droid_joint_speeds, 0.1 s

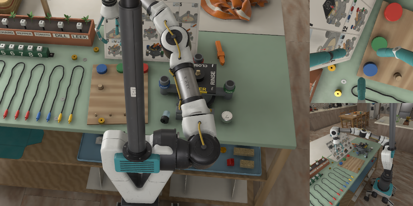R joints 121 -9 -99 33 -70 99 51, 686 135 148, -1 1 -100, -99 16 2, 62, tips 0 -37 199, 33 19 200, -32 19 199. Torso joints 184. Base. Camera -526 -114 1411, 57 4 -82, 4 -100 -2

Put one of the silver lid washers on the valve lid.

[0.00, 0.04, 0.01, 0.05, 0.00, -0.01, 0.01, 0.65, 0.000, 0.000, 0.000, 0.000, 0.000, 0.000, 0.000, 0.000, 0.000, 0.000, 0.015, 0.275, 0.00]
